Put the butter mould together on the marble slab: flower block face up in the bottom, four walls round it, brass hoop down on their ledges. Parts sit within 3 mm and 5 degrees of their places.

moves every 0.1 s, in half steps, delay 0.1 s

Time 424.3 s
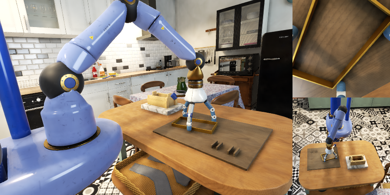C513 R550566413501600501558499582131t500426648i564537648m437536648e486452405

Ri495497501m506496501
Rt500507501i495496501m505495501
Rt500510502i497496501m503496501
Rt500513503i499497501m501496501
Ri500497500
Ri501497500m500496501
hold
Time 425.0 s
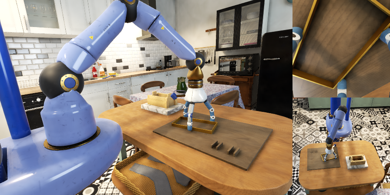C513 R550566413501600501558499582122t500431650i559537649m442536649e486452405

hold
R500474502
R500444502
R500414502500502500500e466466489
R496400508500506500500e460466489
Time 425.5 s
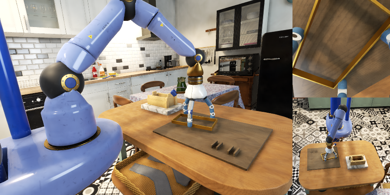C513 R550561413501600501558499582122t500432650i560537649m442537649e484450404

R487410534500508500500
R475428560498508502500
R469454583498506502500
R464478597500506500500
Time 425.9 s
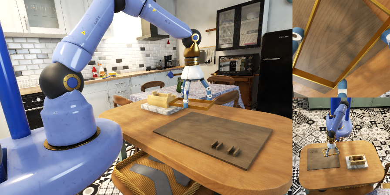C513 R547542420501600500562499579122t500432651i560537649m442537649e475444403

R462490601500508500500
R460490599500508500500
R460490599500508500500
R460490599500508500500e477522542
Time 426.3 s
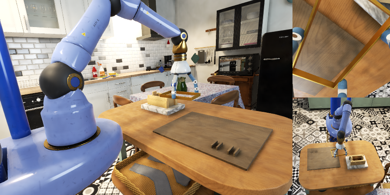C513 R539539441501600500566499575122t500432651i560537649m442537649e469445410

R462490599500506500500e479528542
R462490601502506500500e485530540
R460490601502506500500
R460494599502508500500
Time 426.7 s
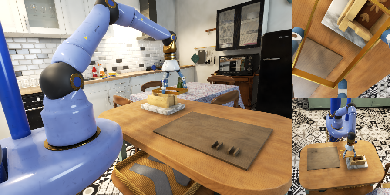C513 R530537463501600499570499571122t500432651i560537649m442537649e465451419

R464510589500506500500
R471526575500504500500
R483540548502504500500
R494542520
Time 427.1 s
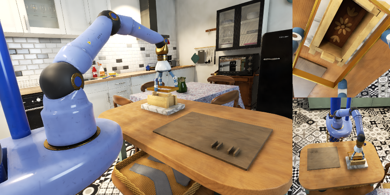C513 R523539482501600499573500568122t500432651i560537649m442537649e464460427

R500526502
R500508498
hold
hold
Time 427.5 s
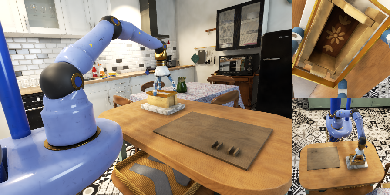C513 R522545485501600500574499567122t500432651i560537649m442537649e465463429

R500500500
R502502500
R502504500500498502500
R500506500
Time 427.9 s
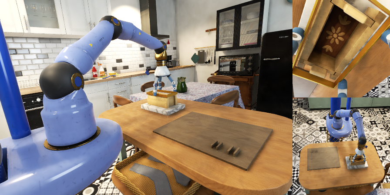C513 R522545485501600500574499567122t500432651i560537649m442537649e465463429

R500508500
R500510500
R500510498
R500510498
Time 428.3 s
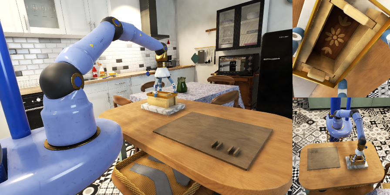C513 R522548485500600500573500568122t500432651i560537649m442537649e465464430

R500510500
R500510500
R500510500
R500508498
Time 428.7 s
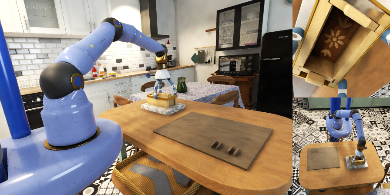C513 R522550485500600500573500568122t500432651i560537649m442537649e466465430

R500506498
hold
R500498500
hold
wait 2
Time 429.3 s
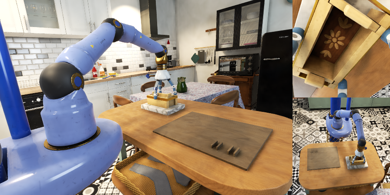C513 R522551485500600500573500568123t500432651i560537649m442537649e466465430

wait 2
R500500500t500508501i500496500m501496500
Rt500503500i500499500m500498500
Rt500499500i501500500m499500500
Rt500499500i502501500m499501500
Rt500498500m498501500
Ri503501501m497501501
Rt500494500i504501501m495501501
Rt500491498i506501499m494501499
Ri505501498m494501498
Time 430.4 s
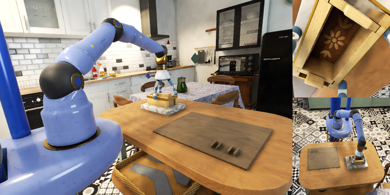C513 R522551485500600500573500568134t500426650i565540649m436540649e466465430

Rt500495498i505501498m494501498
Rt500497498
Rm497501499
hold
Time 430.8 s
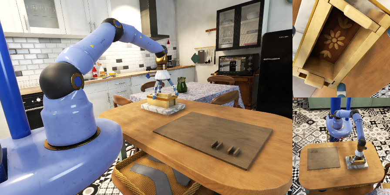C513 R522551485500600500573500568142t500419647i570541647m430541647e466465430

Ri501500499
hold
R500498498
R500484498
R500466500
R500444500
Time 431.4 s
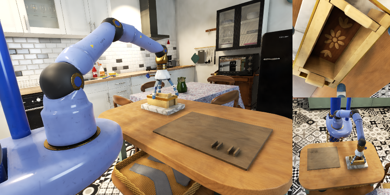C513 R522549485500600500573500568142t500418647i571541646m429541647e466464430

R500424502
R500416500
R500418500
R500432500498500500500
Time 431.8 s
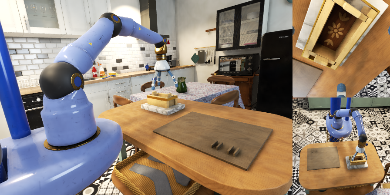C513 R522535485501600500573499568142t500418647i571541646m429541647e465460427

R500446500
R500470500
hold
R500500500
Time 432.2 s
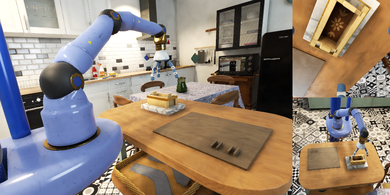C513 R522523485501600500573500568142t500418647i571541646m429541647e466458425

hold
hold
hold
hold
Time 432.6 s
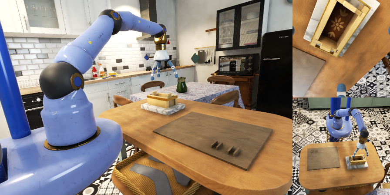C513 R522523485501600499573500568142t500418647i571541646m429541647e466458425

hold
hold
hold
hold
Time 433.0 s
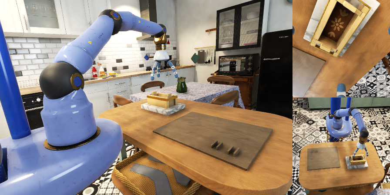C513 R522523485501600499573500568142t500418647i571541646m429541647e466458425

done
